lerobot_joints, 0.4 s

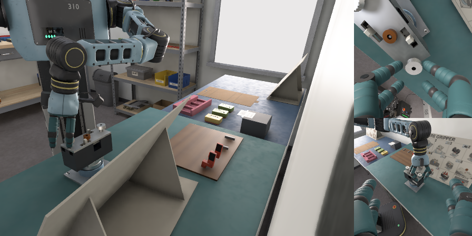R joints -32 50 59 127 -53 90 -137, 325 -302 351, 30 83 -48, 93 -37 -6, 112, tips 19 -66 131, 19 66 131, -19 66 131, -19 -66 131. L joints 71 3 -81 78 -103 84 58, 434 -104 142, -7 -19 -98, 97 -25 -2, 30, tips 19 23 131, 19 -23 131, -19 -23 131, -19 22 131. Torso joints 797. Base. Camera 1032 -160 460, -74 52 -42, 56 83 4
{"right_j1.pos": -32.1, "right_j2.pos": 50.3, "right_j3.pos": 59.5, "right_j4.pos": 127.0, "right_j5.pos": -53.2, "right_j6.pos": 90.0, "right_j7.pos": -136.7, "right_grip.pos": 100, "right_thumb_x.pos": 18.6, "right_thumb_y.pos": -65.8, "right_thumb_z.pos": 131.2, "right_index_x.pos": 18.6, "right_index_y.pos": 65.7, "right_index_z.pos": 131.2, "right_middle_x.pos": -18.6, "right_middle_y.pos": 65.7, "right_middle_z.pos": 131.2, "right_ring_x.pos": -18.6, "right_ring_y.pos": -65.7, "right_ring_z.pos": 131.2, "left_j1.pos": 71.2, "left_j2.pos": 2.7, "left_j3.pos": -81.0, "left_j4.pos": 77.5, "left_j5.pos": -103.1, "left_j6.pos": 84.3, "left_j7.pos": 58.5, "left_grip.pos": 27, "left_thumb_x.pos": 19.1, "left_thumb_y.pos": 22.5, "left_thumb_z.pos": 130.9, "left_index_x.pos": 18.6, "left_index_y.pos": -23.4, "left_index_z.pos": 130.8, "left_middle_x.pos": -18.6, "left_middle_y.pos": -23.0, "left_middle_z.pos": 131.2, "left_ring_x.pos": -18.6, "left_ring_y.pos": 22.4, "left_ring_z.pos": 130.6, "t1.pos": 796.9, "forward.pos": 0.0, "left.pos": 0.0, "turn_left.pos": 0.0}

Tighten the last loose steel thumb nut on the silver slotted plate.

{"right_j1.pos": -32.0, "right_j2.pos": 50.3, "right_j3.pos": 59.5, "right_j4.pos": 127.0, "right_j5.pos": -53.2, "right_j6.pos": 90.0, "right_j7.pos": -136.7, "right_grip.pos": 100, "right_thumb_x.pos": 18.6, "right_thumb_y.pos": -65.8, "right_thumb_z.pos": 131.2, "right_index_x.pos": 18.6, "right_index_y.pos": 65.7, "right_index_z.pos": 131.2, "right_middle_x.pos": -18.6, "right_middle_y.pos": 65.7, "right_middle_z.pos": 131.2, "right_ring_x.pos": -18.6, "right_ring_y.pos": -65.7, "right_ring_z.pos": 131.2, "left_j1.pos": 69.1, "left_j2.pos": 4.0, "left_j3.pos": -80.6, "left_j4.pos": 84.3, "left_j5.pos": -117.3, "left_j6.pos": 84.9, "left_j7.pos": 124.8, "left_grip.pos": 27, "left_thumb_x.pos": 19.1, "left_thumb_y.pos": 22.0, "left_thumb_z.pos": 130.8, "left_index_x.pos": 18.6, "left_index_y.pos": -23.6, "left_index_z.pos": 130.8, "left_middle_x.pos": -18.6, "left_middle_y.pos": -22.8, "left_middle_z.pos": 130.9, "left_ring_x.pos": -18.6, "left_ring_y.pos": 22.2, "left_ring_z.pos": 130.6, "t1.pos": 796.9, "forward.pos": 0.0, "left.pos": 0.0, "turn_left.pos": 0.0}
